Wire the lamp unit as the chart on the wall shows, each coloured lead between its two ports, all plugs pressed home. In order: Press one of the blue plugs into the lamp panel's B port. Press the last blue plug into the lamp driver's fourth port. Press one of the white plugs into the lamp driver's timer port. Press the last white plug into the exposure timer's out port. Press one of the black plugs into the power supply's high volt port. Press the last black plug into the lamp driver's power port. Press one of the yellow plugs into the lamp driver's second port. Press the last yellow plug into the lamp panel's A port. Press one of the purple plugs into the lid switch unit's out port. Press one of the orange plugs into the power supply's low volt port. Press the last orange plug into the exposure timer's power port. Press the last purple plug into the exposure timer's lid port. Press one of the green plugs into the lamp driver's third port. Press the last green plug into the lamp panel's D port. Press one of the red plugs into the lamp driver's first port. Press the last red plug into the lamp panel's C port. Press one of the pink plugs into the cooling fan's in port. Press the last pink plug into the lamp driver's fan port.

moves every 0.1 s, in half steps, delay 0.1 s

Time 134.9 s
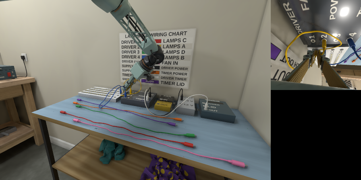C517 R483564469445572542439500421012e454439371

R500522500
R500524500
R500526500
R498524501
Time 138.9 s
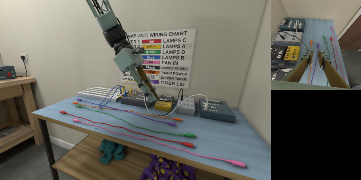C517 R522555385557577471453502412024e426392362

R508576481489498482500
R503554488491498489500
R502528494495500494500
hold
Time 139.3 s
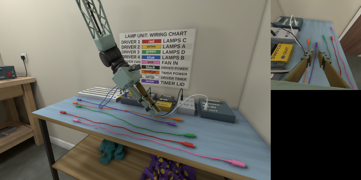C517 R523567382563570467454500411024e430403369

hold
hold
hold
hold
R512502493
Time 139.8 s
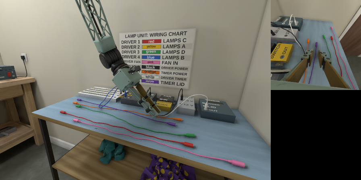C517 R523567382563570467453500411024e430404369

R525504486498500499500
R542506477
R552506471
R555512470
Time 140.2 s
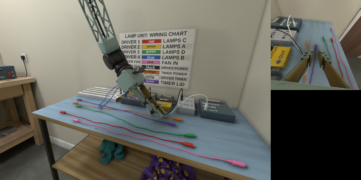C517 R531568377563570466453499412024e435406367

R549518475
R534522485
R519520491
R507512498
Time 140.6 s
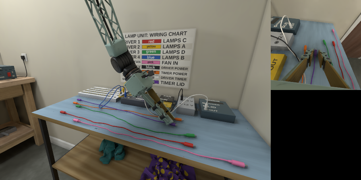C517 R538572374563570466453499412024e441410364

hold
hold
R500500500501500498477
hold
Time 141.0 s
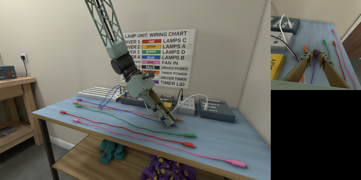C517 R539572373564569466453500412024e441411364

hold
hold
hold
hold
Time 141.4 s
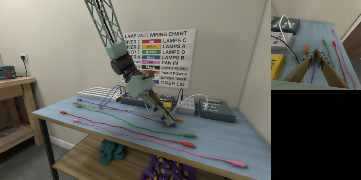C517 R539572373564569466453500412012e441411364

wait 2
R499480502502500501500
R499458504503500503500
R497428510512502508500
R497412516521506512500
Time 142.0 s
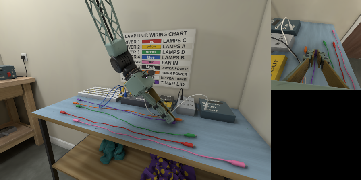C517 R538567374563570468453501411012e438404361

R496404520528508519500
R497406524531508522500
R499414525531508522500
R498426527531508522500
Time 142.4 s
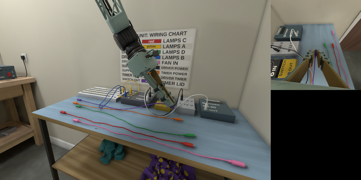C517 R538547379554582479448512416012e432387348

R498438527531508522500
R498450529531508522500
R497456530529508521500
R497464530529508521500
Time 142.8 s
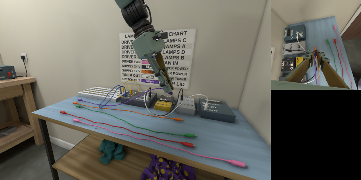C517 R537535384541591493440521423012e430380338

R499472531531508524500
R499478533533508524500
R498480537532508526500
R496488541535512529500
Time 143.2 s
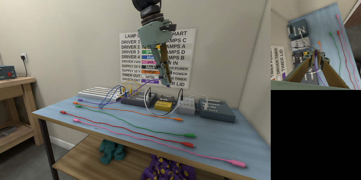C517 R536529391527596509432526431012e433379332

R497494545538512534500
R499500548541514539500
R499518552545514544500
R500538556550516550500
